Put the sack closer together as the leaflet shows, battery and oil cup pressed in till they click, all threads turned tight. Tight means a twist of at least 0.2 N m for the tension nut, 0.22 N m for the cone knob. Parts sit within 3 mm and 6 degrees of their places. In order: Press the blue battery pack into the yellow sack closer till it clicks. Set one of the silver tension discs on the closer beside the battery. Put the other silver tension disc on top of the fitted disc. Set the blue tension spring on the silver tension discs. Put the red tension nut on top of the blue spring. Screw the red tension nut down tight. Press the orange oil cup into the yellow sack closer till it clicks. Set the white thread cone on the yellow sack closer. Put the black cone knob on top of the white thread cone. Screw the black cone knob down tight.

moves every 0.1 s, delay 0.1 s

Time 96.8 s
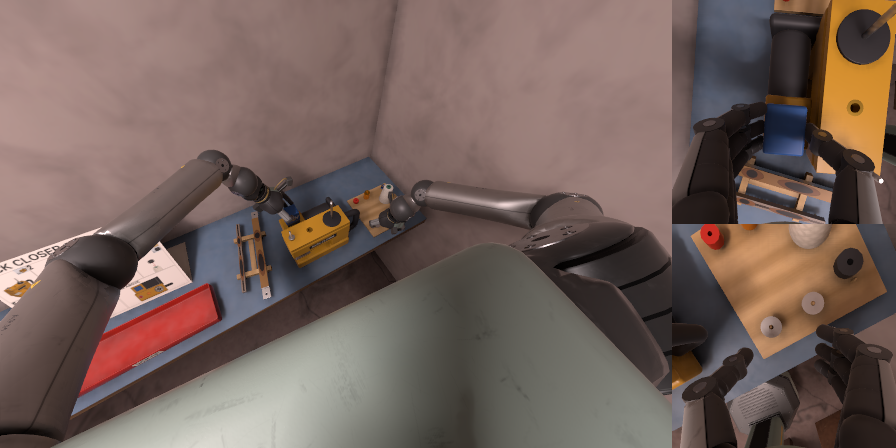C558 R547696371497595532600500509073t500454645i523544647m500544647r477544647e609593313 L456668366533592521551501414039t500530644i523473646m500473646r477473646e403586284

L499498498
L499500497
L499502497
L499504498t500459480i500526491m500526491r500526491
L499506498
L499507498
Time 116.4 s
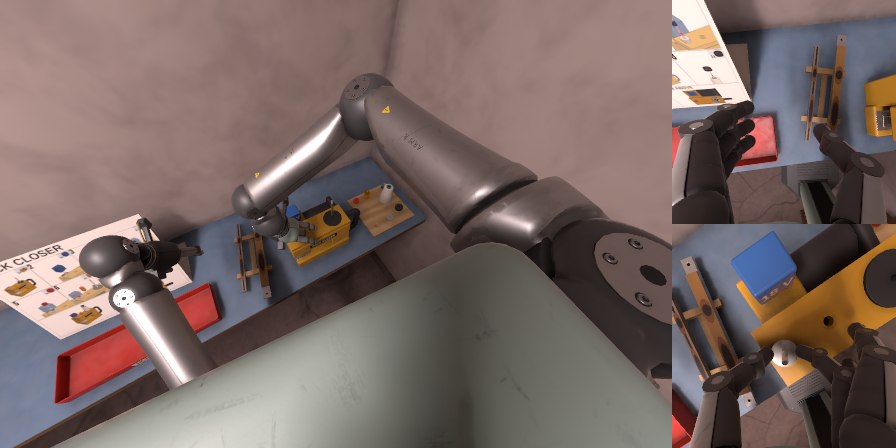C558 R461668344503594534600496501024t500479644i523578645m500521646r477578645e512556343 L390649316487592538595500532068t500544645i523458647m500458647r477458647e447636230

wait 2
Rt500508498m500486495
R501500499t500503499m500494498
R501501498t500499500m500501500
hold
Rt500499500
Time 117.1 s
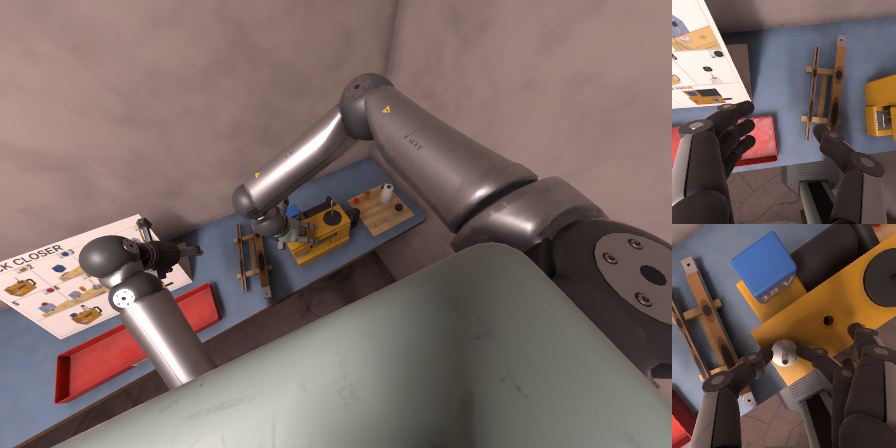C558 R461668344503594534600496501026t500478644i523578645m500522647r477578645e512556343 L390649316487592538595500532068t500544645i523458647m500458647r477458647e447636230

Rt500498500m500500499
Rt500497500i500502499m500502500r500502499
Rt500493500i500507497m500506500r500507497
Rt500491500i500513493m500508500r500514492
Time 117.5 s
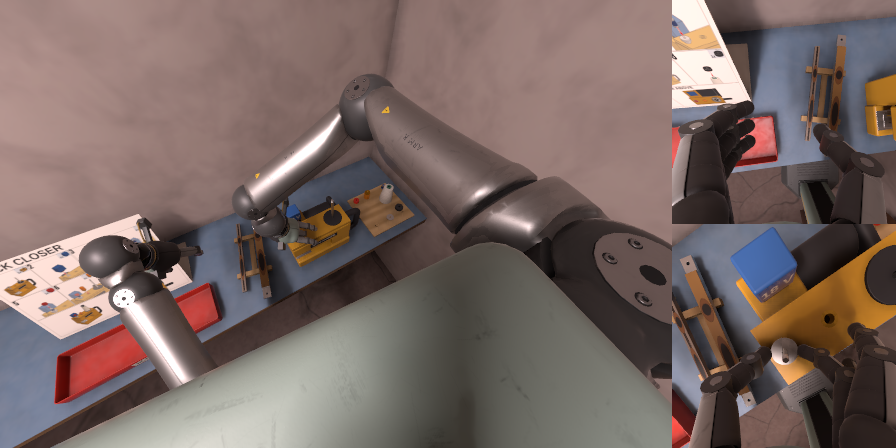C558 R461668343503594534600496501030t500476644i523578645m500523646r477578645e512556343 L390649316487592538595500532068t500544645i523458647m500458647r477458647e447636230

Rt500493500i500514492m500506500r500514492
Ri500513491r500513491
Ri500511493r500512491
Ri500508494r500509493
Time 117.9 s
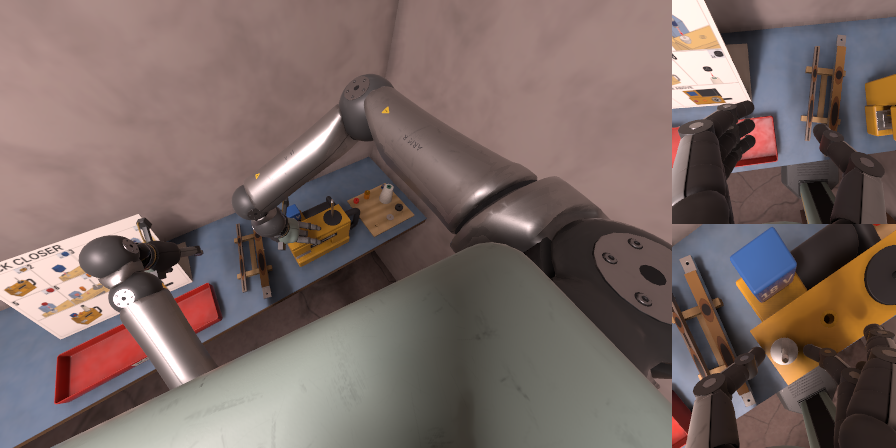C558 R461668343504594534600496501044t500469645i523592637m500530646r477593637e512556343 L390649316487592538595500532068t500544645i523458647m500458647r477458647e447636230

Ri500506495r500506495
hold
R501494499
R501488499
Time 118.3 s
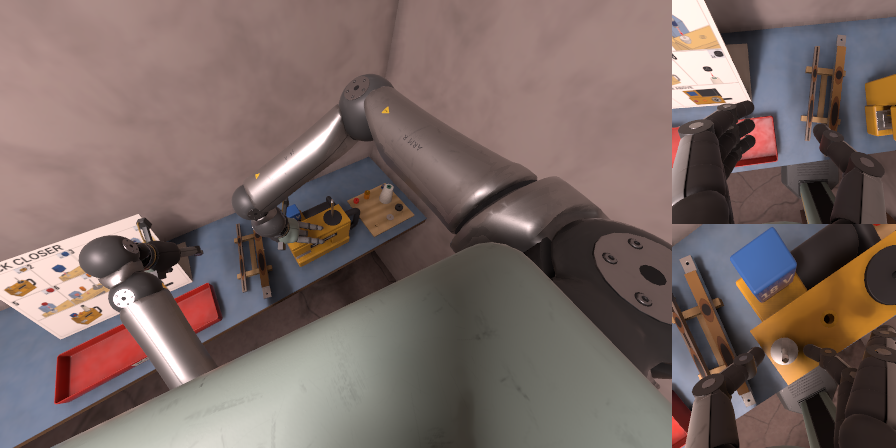C558 R461668343504594534600496501045t500468645i523598633m500530646r477602630e512556343 L390649316487592538595500532068t500544645i523458647m500458647r477458647e447636230

R500478500
R500469499500501501500
R495465500498509507500e512477505
R489465501495519514500e517472506
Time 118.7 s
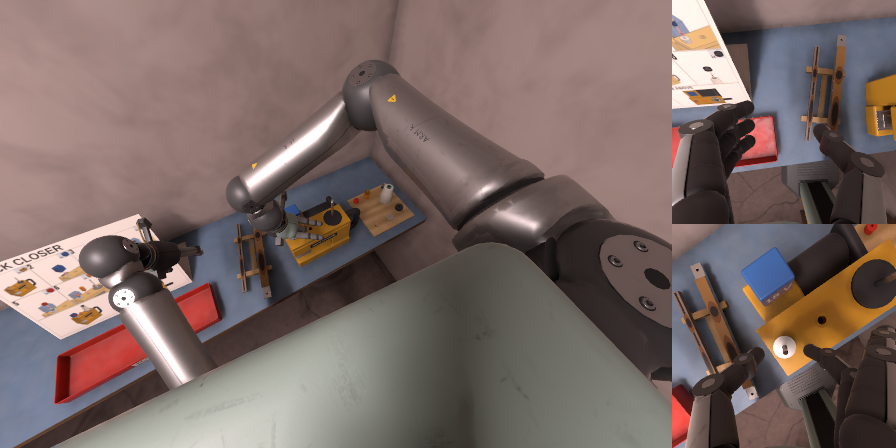C558 R461659343503594534600497501045t500468645i523598633m500530646r477602629e514550344 L390649316487592538595500532068t500544645i523458647m500458647r477458647e447636230

R485470502493525519500e523482508
R484476503492528521500e529495510
R484482504491529522500
R484485504492529521500e530517509
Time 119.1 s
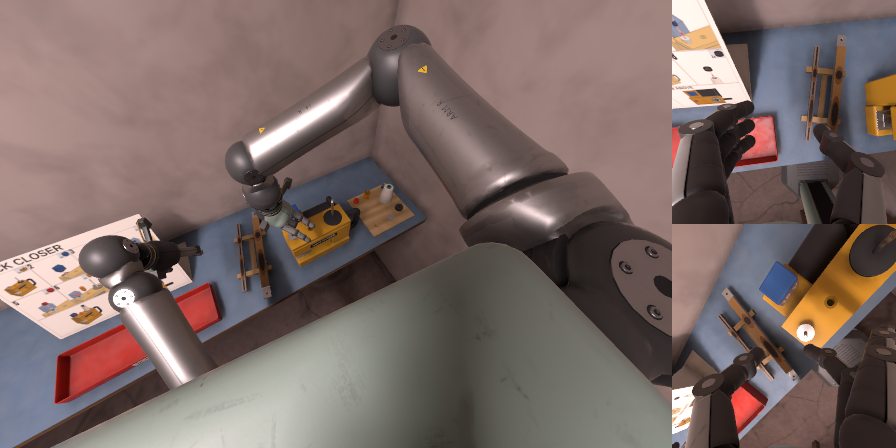C558 R454646344488596526591521465045t500468645i523598633m500530646r477602629e524543348 L390649316487592538595500532068t500544645i523458647m500458647r477458647e447636231

R487488508493530521500e528520508
R490490512494531520500e524516506
R493492515494532520500e523513504
R496495516494532519500e521515503
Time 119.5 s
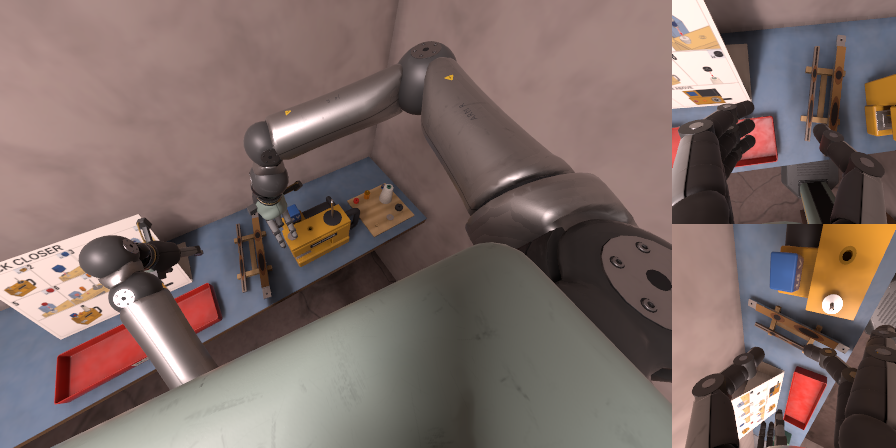C558 R447641348470592525556538426045t500468645i523598633m500530646r477602629e535549351 L390649316487592538595500532068t500544645i523458647m500458647r477458647e447636230

R499499517494532518500
R500501518495532518500
R503503518496533518500
R506505517496533518500
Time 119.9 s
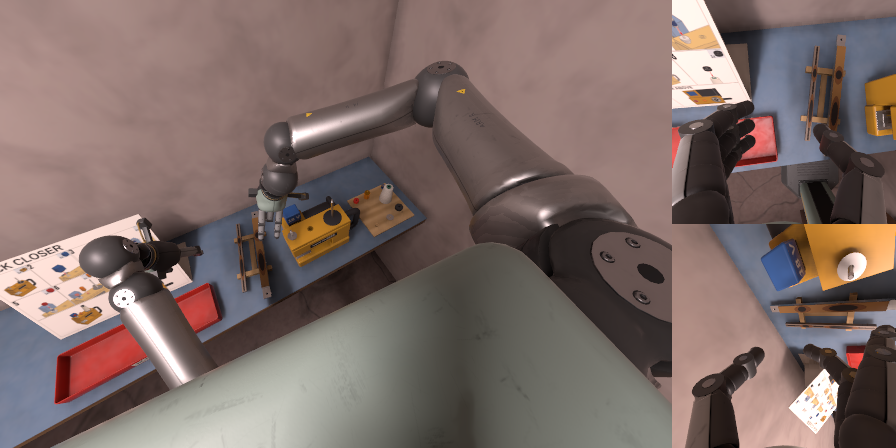C558 R445640356460585535503539408045t500468645i523598633m500530646r477602629e543557352 L390649316487592538595500532068t500544645i523458647m500458647r477458647e447636230

R508506516496532519500
R509506517496532519500
R511507516497533519500e507521496
R513507516497533519500e506521495
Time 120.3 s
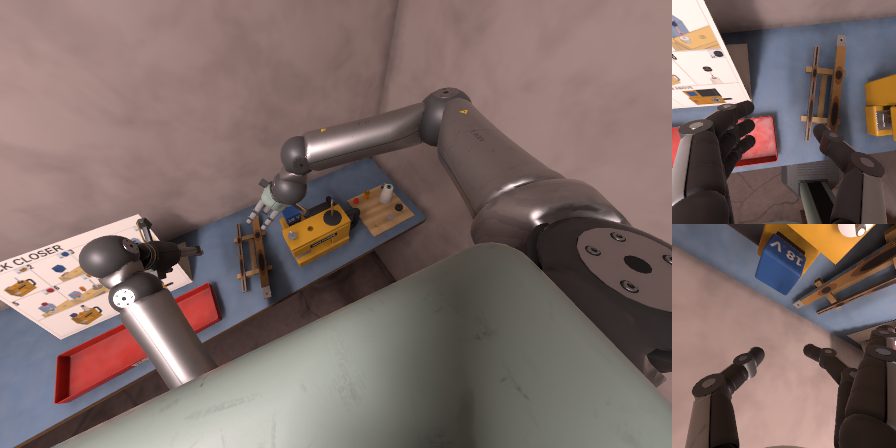C558 R449642365459576550448525418045t500468645i523598633m500530646r477602629e549567351 L390649316487592538595500532068t500544645i523458647m500458647r477458647e447636230

R514507514497532519500e506524494
R515507514498532520500
R516505515499532520500
R518503516498532520500
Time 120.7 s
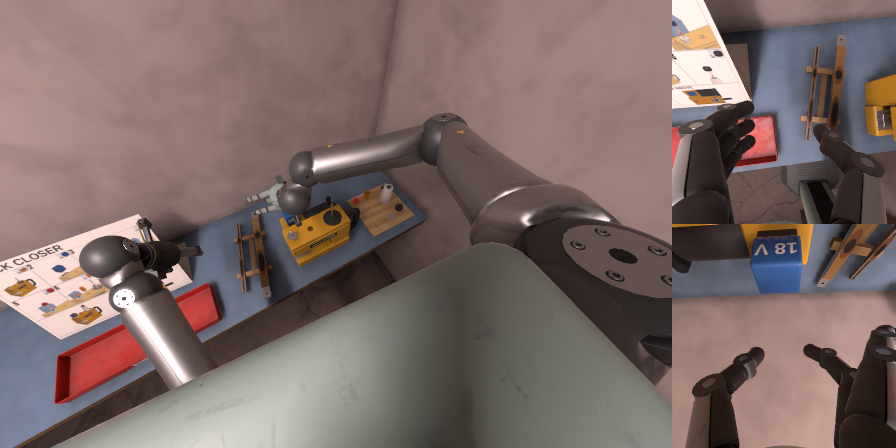C558 R455646372467568566411501454045t500468645i523598633m500530646r477602629e552577348 L390650316487592538595500532068t500544645i523458647m500458647r477458647e447636230

R519502516498531521500
R521501517498531521500
R522499517498531520500
R524499518497531520500
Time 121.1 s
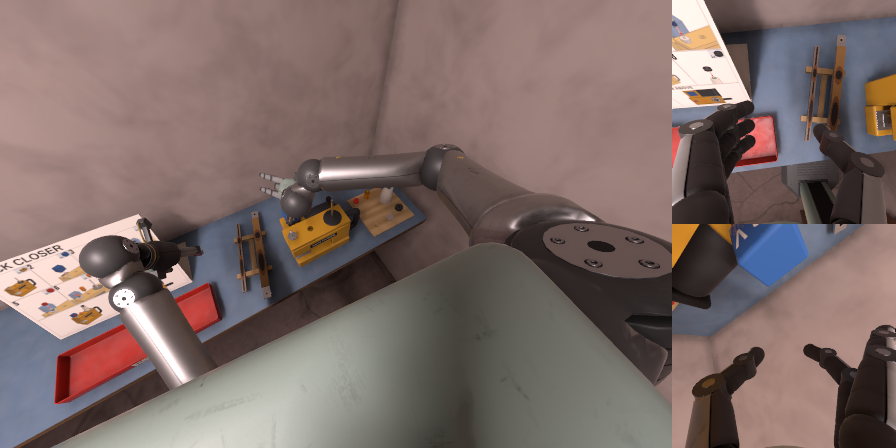C558 R463647381482562576405470501045t500468645i523598633m500530646r477602629e556591342 L390649316487592538595500532068t500544645i523458647m500458647r477458647e447636230

R526498519496532520500
R529498519495532519500
R534500518495532519500
R536501516495532519500
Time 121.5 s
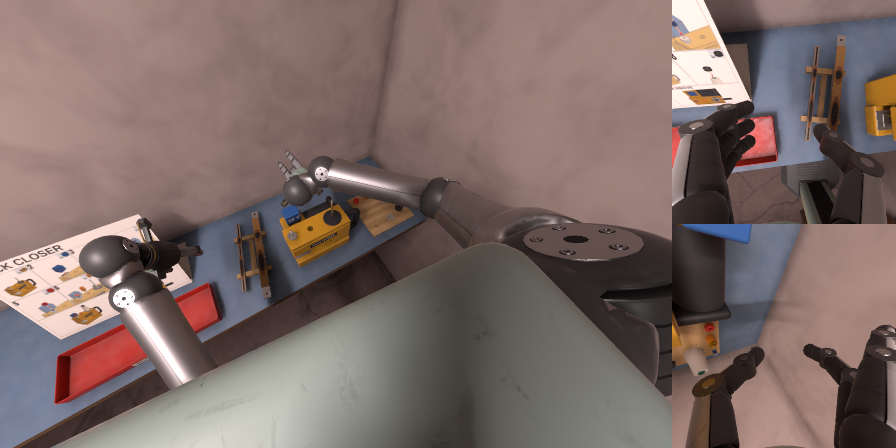C558 R475647389501565576429447547045t500468645i523598633m500530646r477602629e560606332 L390649316487592538595500532068t500544645i523458647m500458647r477458647e447636230

R538503513495532519500
R540505509495532518500
R541507505495532518500
R541509501495532517500
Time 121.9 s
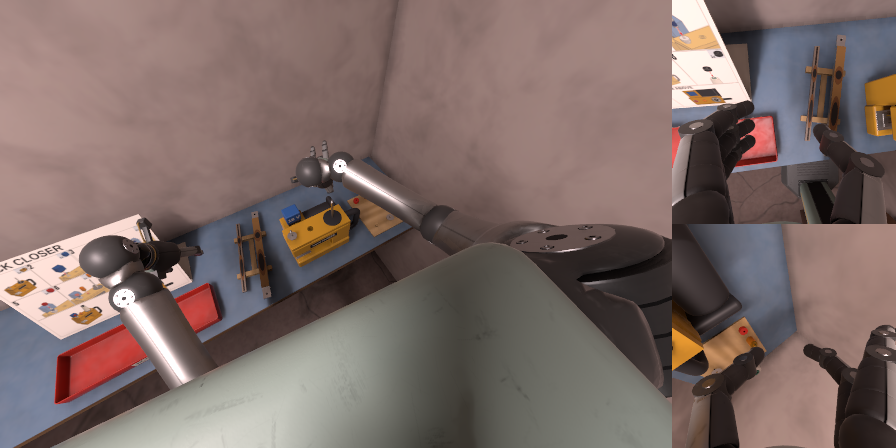C558 R493650395516574565478439576045t500468645i523598633m500530646r477602629e561617321 L390649316487592538595500532068t500544645i523458647m500458647r477458647e447636230

R540511498495533517500
R540512495495533517500
R539513493496533516500e495514478
R538514492496533516500
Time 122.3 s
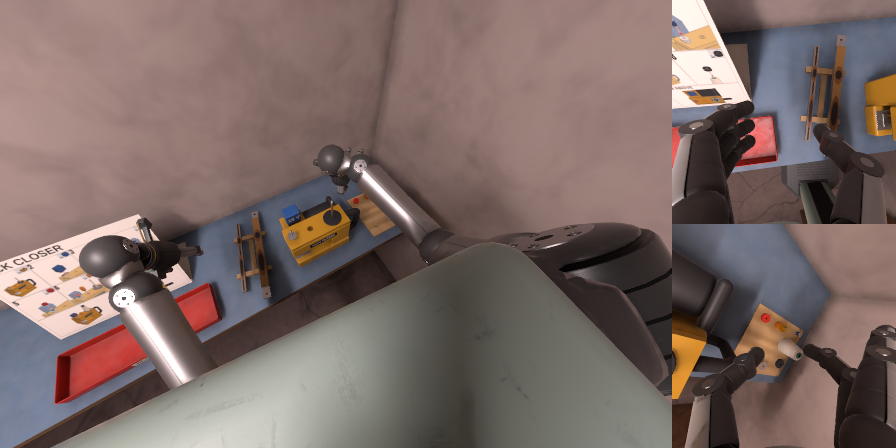C558 R511655395523585547534447578045t500468645i523598633m500530646r477602629e561625309 L390649316487592538595500532068t500544645i523458647m500458647r477458647e447636230

R538514492497533516500
R539514492498534516500
R541517493500534516500
R543520494501534516500
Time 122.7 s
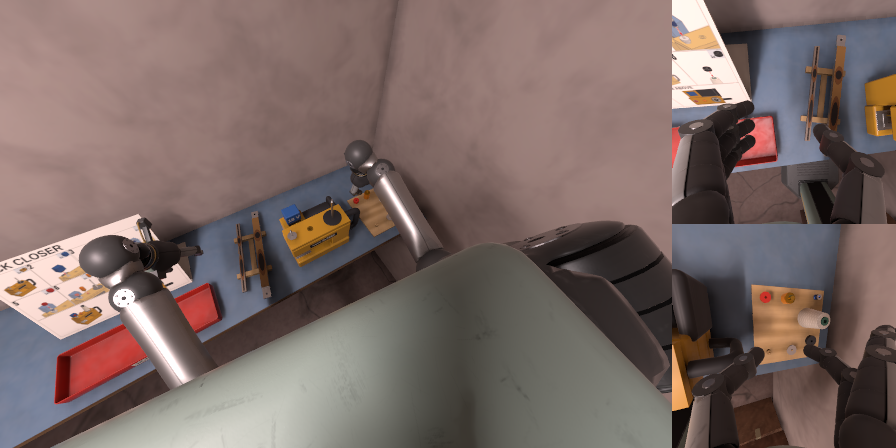C558 R528662391521593530580466550045t500468645i523598633m500530646r477602629e560630299 L390649316487592538595500532068t500544645i523458647m500458647r477458647e447636230

R543525494501533515500
R541530494502532514500
R537536495502528512500
R530539496501523510500
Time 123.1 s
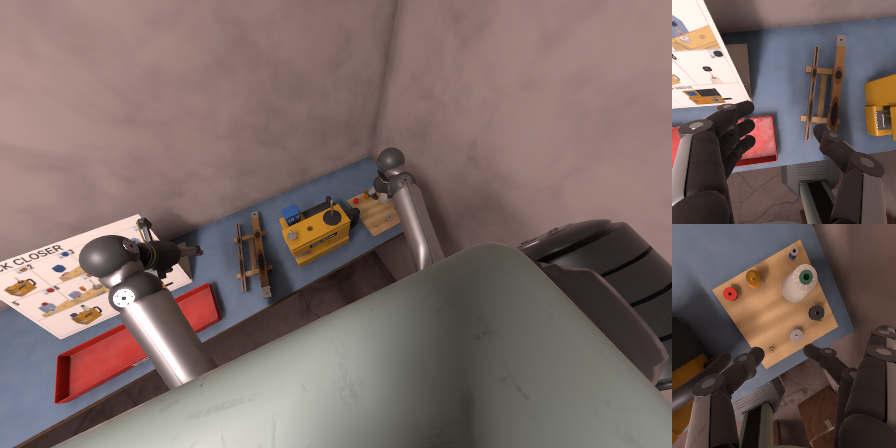C558 R547674389511597523599488502045t500468645i523598633m500530646r477602629e558634289 L390649316487592538595500532068t500544645i523458647m500458647r477458647e447636231

R521538497501516507500
R512534498501510504500
R505526499
R502517499501501500500
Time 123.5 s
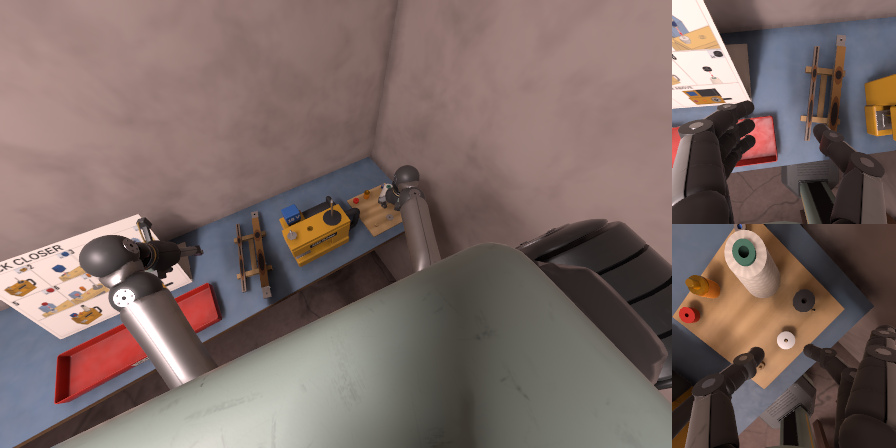C558 R557691388506598521597500476045t500468645i523598633m500530646r477602629e555635285 L390649316487592538595500532068t500544645i523458647m500458647r477458647e447636231

R501508499
hold
hold
hold
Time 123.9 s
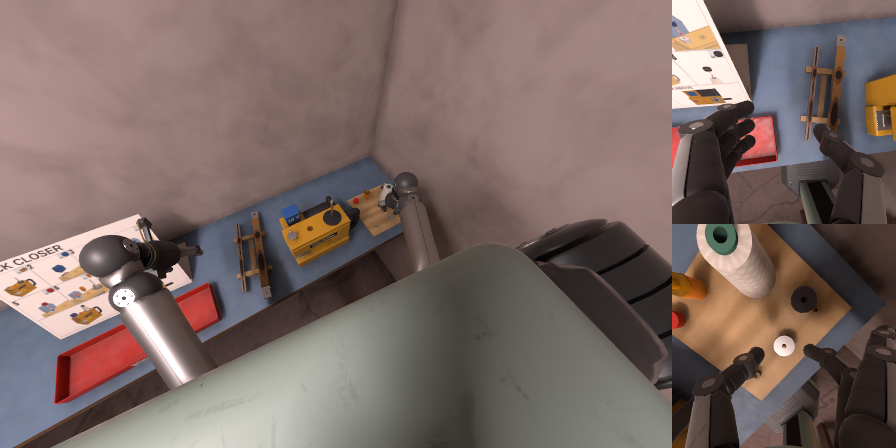C558 R557696388506597522597500475045t500468645i523598633m500530646r477602629e556635285 L390649316487592538595500532068t500544645i523458647m500458647r477458647e447636231

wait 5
R499499498
hold
R499499499
hold
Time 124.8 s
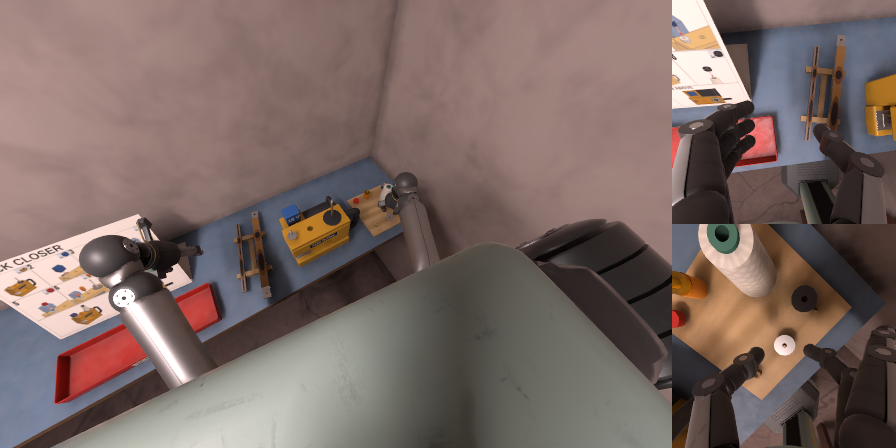C558 R557696388506597522597500475045t500468645i523598633m500530646r477602629e556635285 L390649316487592538595500532068t500544645i523458647m500458647r477458647e447636231

hold
R500502499499501500500
R500505498
R500509498
R500513497499501500500e505499503
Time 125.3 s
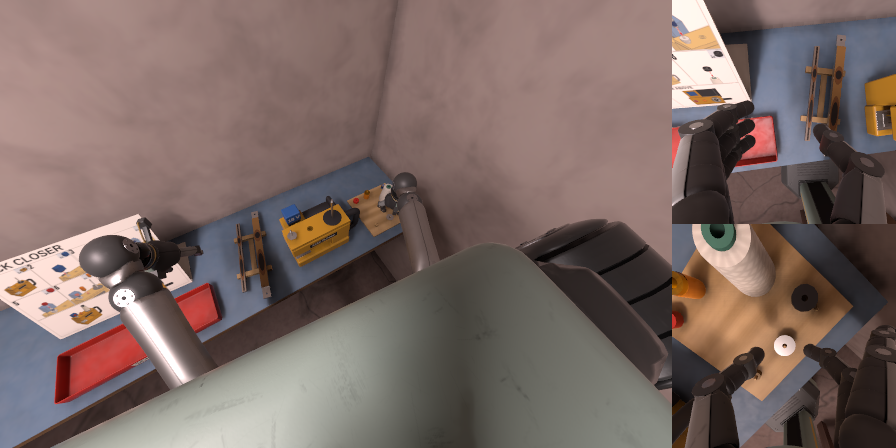C558 R557697388506598521597500474045t500468645i523598633m500530646r477602629e556635286 L390649316487592538595500532068t500544645i523458647m500458647r477458647e447636231

R500515498e505499504
R500514499e502499503
R500510499e500499502
R500506499
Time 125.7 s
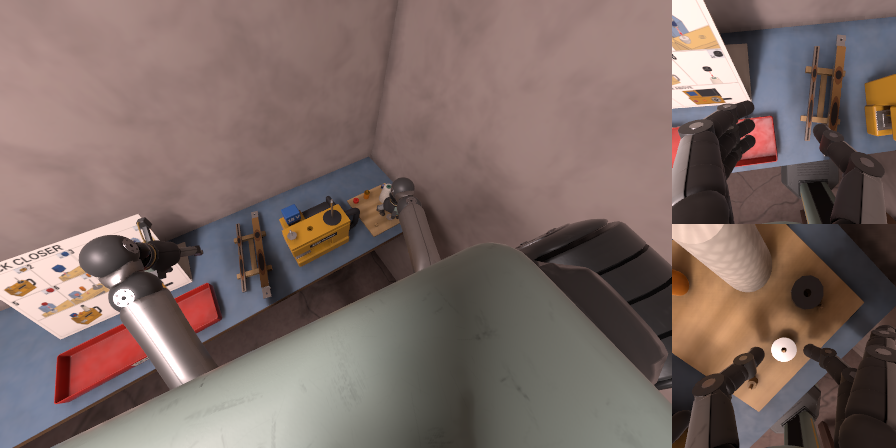C558 R557704387506598520596499473045t500468645i523598633m500530646r477602629e557635286 L390649316487592538595500532068t500544645i523458647m500458647r477458647e447636231

hold
hold
R500499499
hold
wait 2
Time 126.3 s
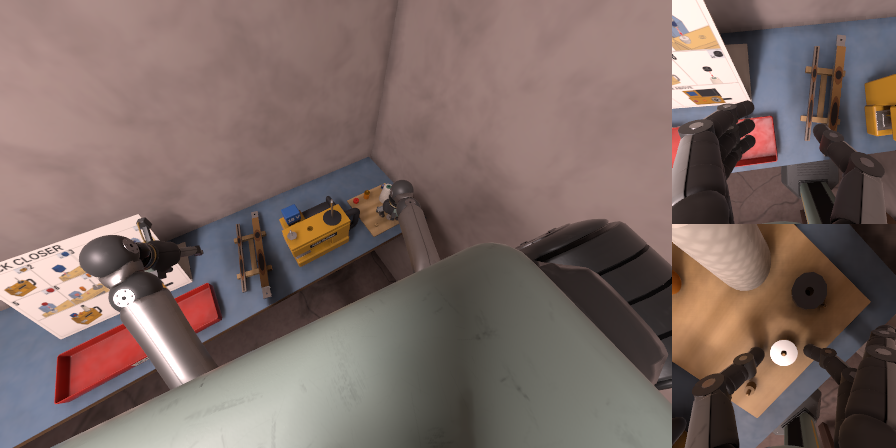C558 R557706387506598520596499473045t500468645i523598633m500530646r477602629e557635287 L390649316487592538595500532068t500544645i523458647m500458647r477458647e447636231

Rt500503500m500497500
Rt500504500m500495500
Rt500504500
Rt500504500m500495500
Rt500504500m500495500
Rt500504500m500495500
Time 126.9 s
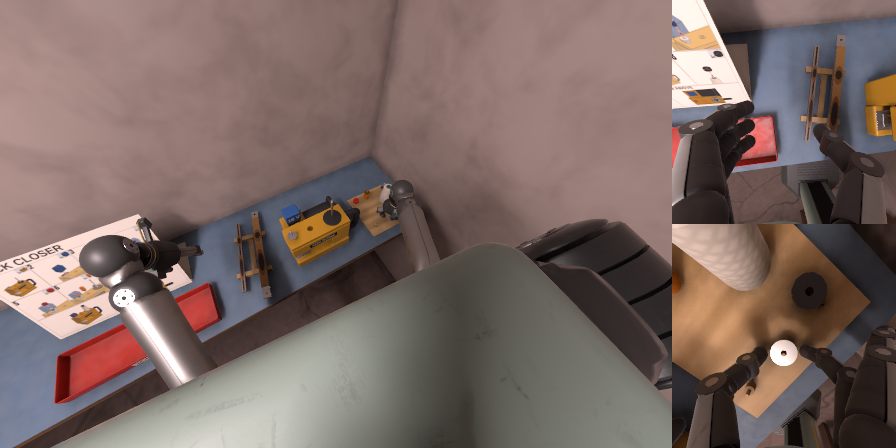C558 R557706387506598520596499473035t500472645i523598633m500525646r477602629e557635287 L390649316487592538595500532068t500544645i523458647m500458647r477458647e447636231

Rt500504500m500495500
Rt500504500m500495500
Rt500501500m500497499
Rt500505499i500502498m500491497r500497503
Rt500509497i500499501m500485494r500494505
Rt500510497i500496503m500485495
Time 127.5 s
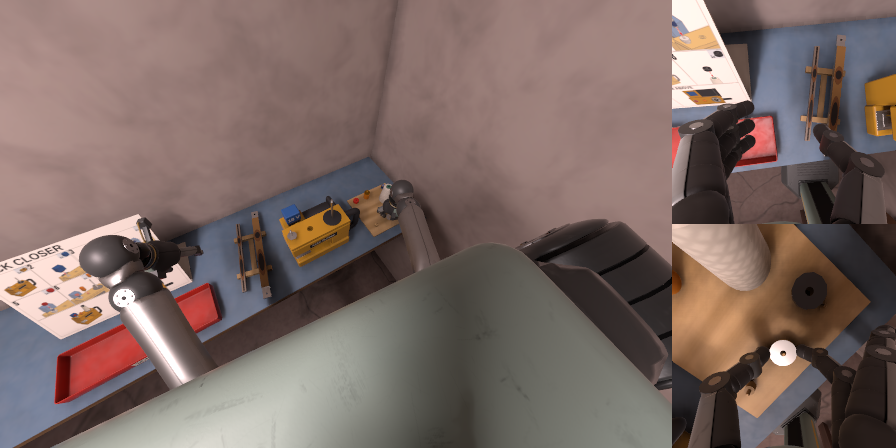C558 R557706387506598520596499473029t500475645i523598633m500521646r477602630e557635287 L390649316487592538595500532068t500544645i523458647m500458647r477458647e447636231

Rt500511497i500495504m500484495r500494505
Ri500495504r500494505
R500495499t500507498i500495504m500490497r500493505
R500488499t500504499i500497502m500494498r500494504
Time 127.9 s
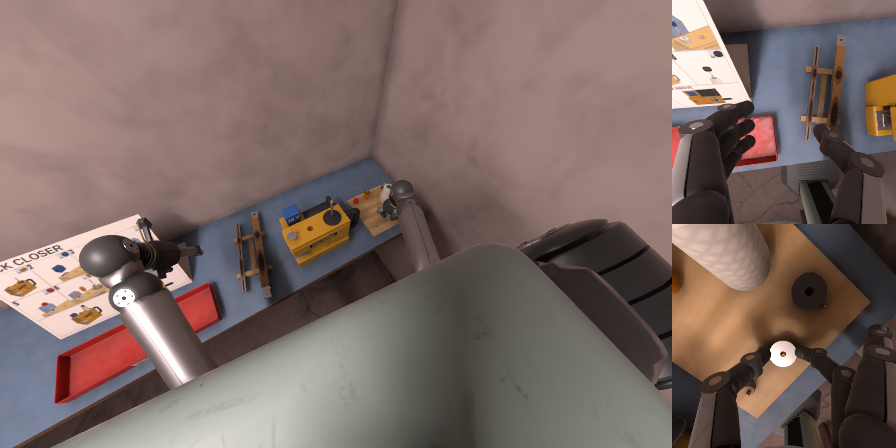C558 R557706387506598520596499473027t500476645i523593637m500520646r477595635e557635287 L390649316487592538595500532068t500544645i523458647m500458647r477458647e447636231

R499478498502500500500i500499500r500498502
R499468496505501500500i500502499r500497501
R496459491507503500500
R489451485509503500500t500505499m500492498r500498501
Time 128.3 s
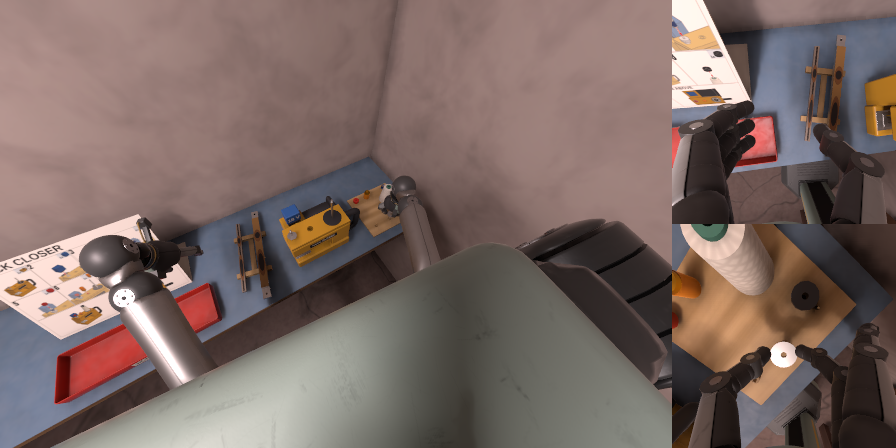C558 R557697387506597523596500473027t500476645i523587641m500520646r477589639e557635283 L390649316487592538595500532068t500544645i523458647m500458647r477458647e447636230

R482451478510502500500t500506498m500491497r500495503
R475453472510502500500t500507498i500501499m500489497r500493504
R469457468510501499500t500508498m500488496r500494503
R464462466509498499500t500509497m500486495r500496502
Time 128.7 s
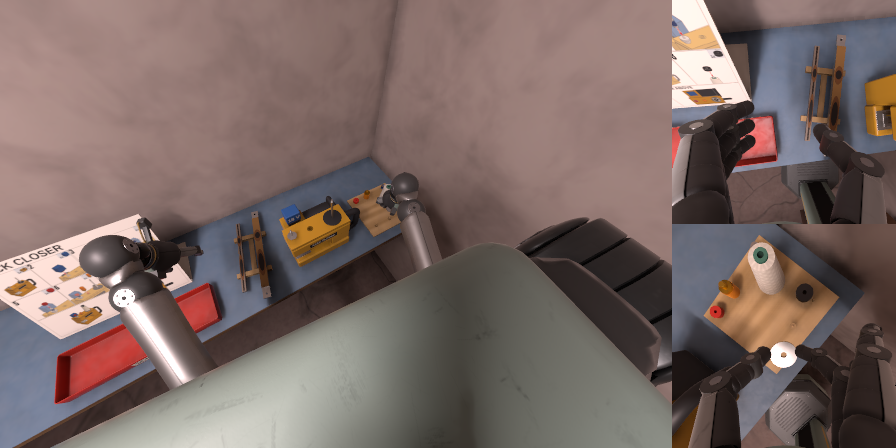C558 R550676379508593537595505469027t500476645i523589640m500520646r477584642e562637270 L390649316487592538595500532068t500544645i523458647m500458647r477458647e447636231

R459466465507496499500t500510497i500501499m500485495r500497501
R456470467505495498500r500497501e554478527
R454473468503492497500t500510497m500484495e537479539
R452475470501490497500m500485495e514486541
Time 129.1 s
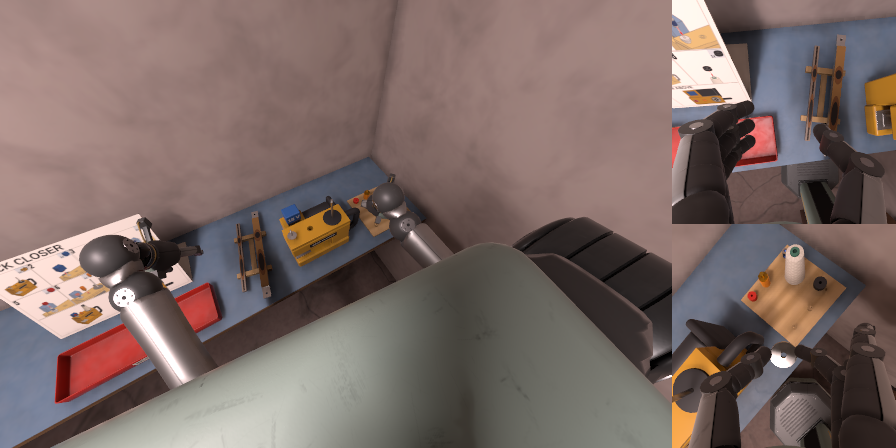C558 R532660365508587548596505474026t500476644i523585643m500520646r477579644e587629273 L389649316487592538595500532068t500544645i523458647m500458647r477458647e446636231

R450476472499488497500e490498534
R449477474498486496500e470509525
R446478476496484496500e455515518
R444479480494483496500e444517511
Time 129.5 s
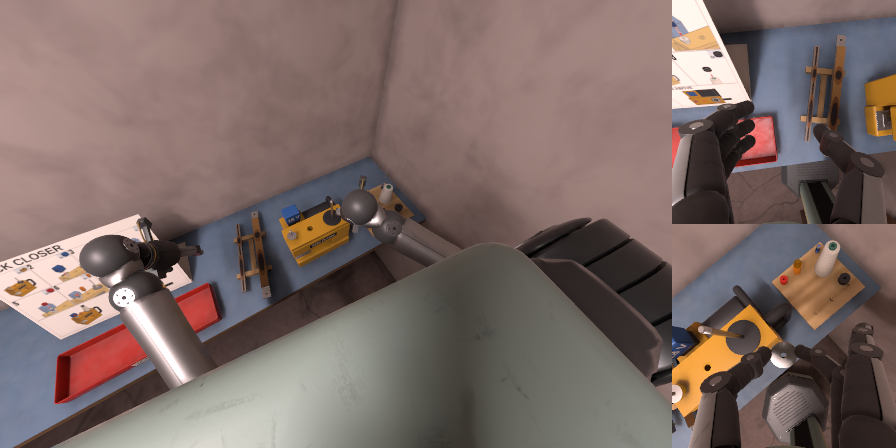C558 R511650352504587549600500492026t500476644i523584643m500519646r477578645e587626288 L389649316487592538595500532068t500544645i523458647m500458647r477458647e446636231

R444482483493481496500t500509498m500487496e437516505
R443485486492480497500t500505499m500492498
R445490489491480497500t500504499i500506496m500494498r500502499
R449496493491481498500i500507495r500504498
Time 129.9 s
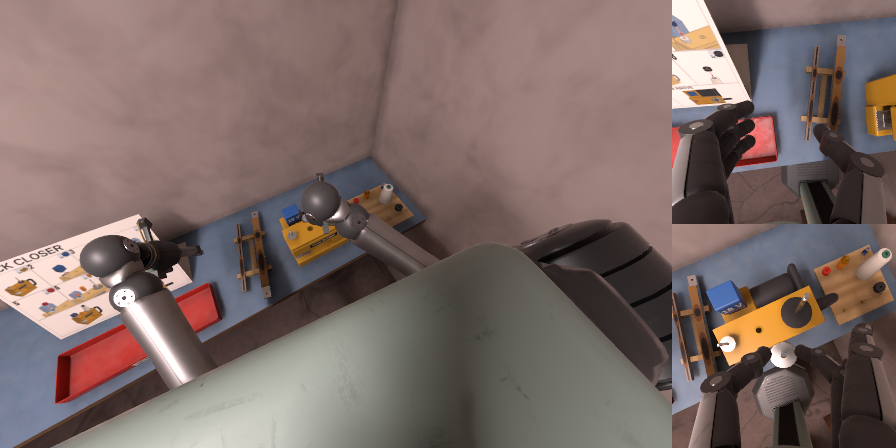C558 R486642345497591540598495520026t500476645i523584643m500520646r477578645e561633292 L390650316487592538595500532068t500544645i523458647m500458647r477458647e447636231

R457503496492483499500i500508495r500505498
R466510498493485499500
R476518500494487500500
R485523501494488500500t500505499m500492498
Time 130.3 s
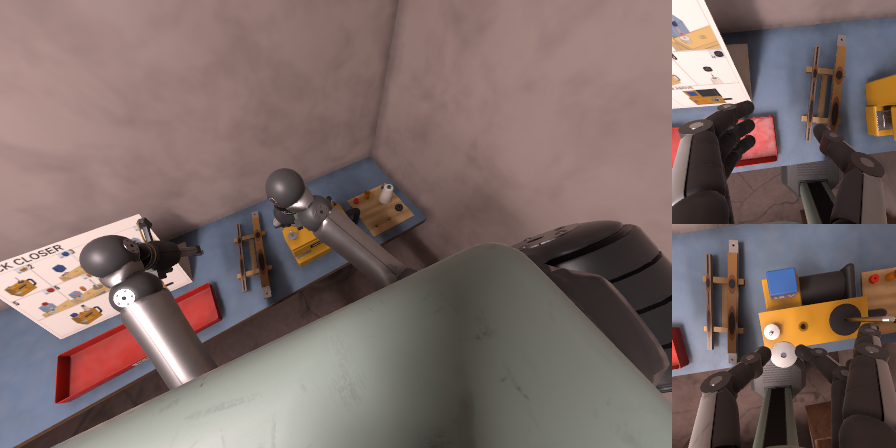C558 R466643343491596526589496546027t500476645i523589640m500520646r477583643e540634289 L390650316487592538595500532068t500544645i523458647m500458647r477458647e447636231

R492523500495490500500t500506498m500491497r500499501
R497519500497493500500t500507498i500499501m500489497r500497501
R500513500499496500500t500506498i500498501m500491497r500496502
R501507499t500504499i500499501m500493498r500498501
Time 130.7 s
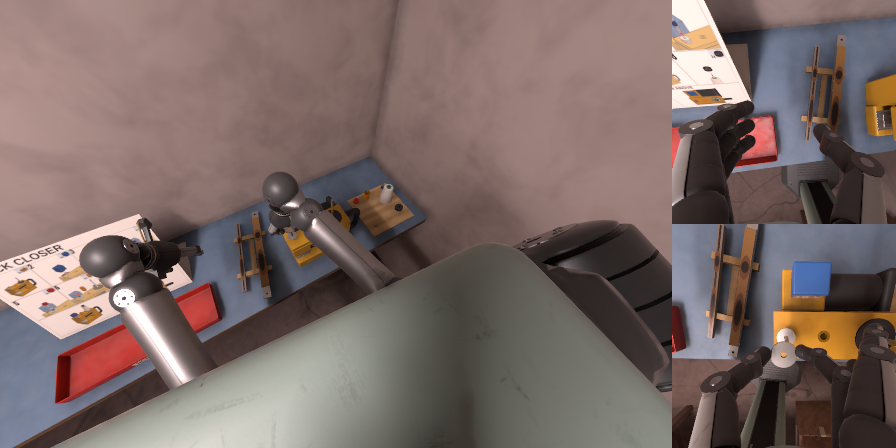C558 R461653343488598517581500559026t500476645i523591639m500520646r477582643e534634284 L390650316487592538595500532068t500544645i523458647m500458647r477458647e447636231

R502504499r500501499
R501503500i500499500r500503498
R501501500i500501499
R501500499i500500499r500503499
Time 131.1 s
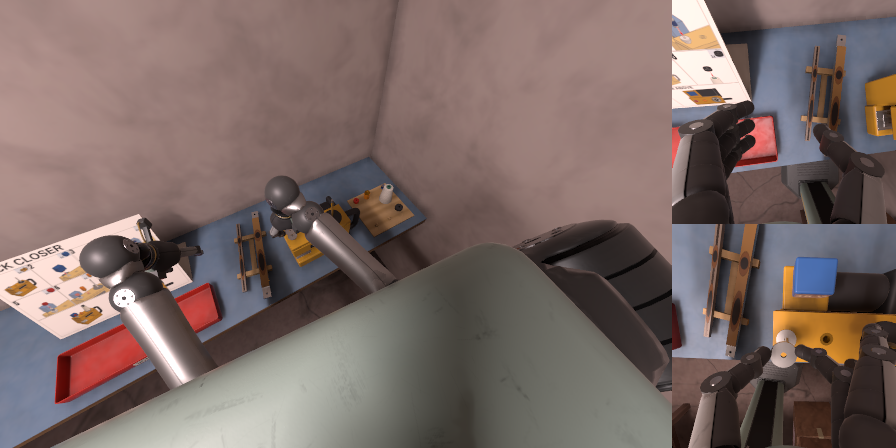C558 R461656343488598517580500560027t500476645i523590640m500520646r477581643e535634283 L390650316487592538595500532068t500544645i523458647m500458647r477458647e447636231

R501500499i500498501
hold
R501500499i500495503
hold
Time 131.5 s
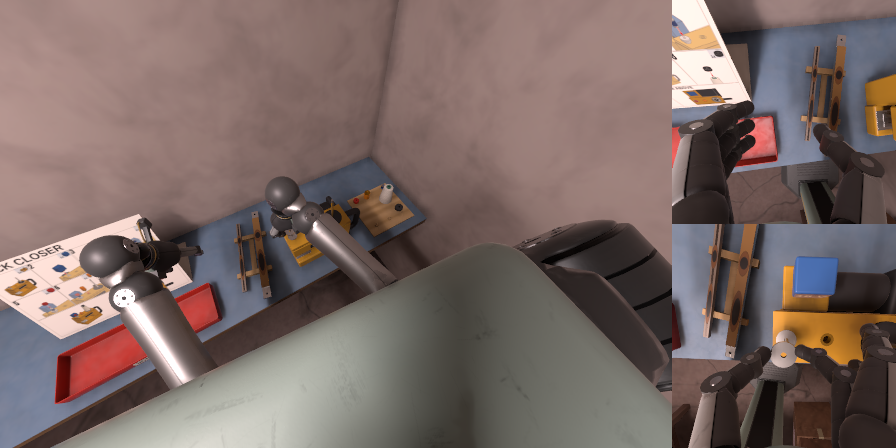C558 R461657343487598517580500560027t500476645i523587640m500520646r477584642e535634283 L390650316487592538595500532068t500544645i523458647m500458647r477458647e447636231

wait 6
R501499500
hold
hold
hold
R501499500
R501500501
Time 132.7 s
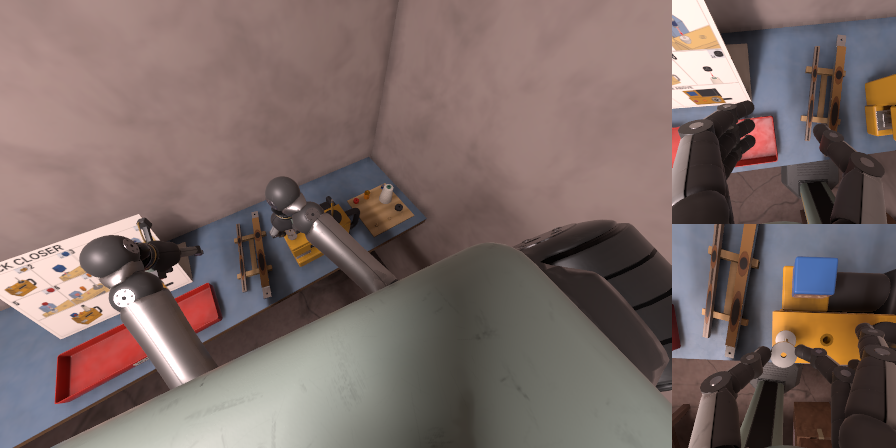C558 R461657343487598517580500560027t500476645i523584642m500520646r477584642e535635283 L390650316487592538595500532068t500544645i523458647m500458647r477458647e447636231

R500501503500500499500
R500501504
R501502503500500499500
R501503501
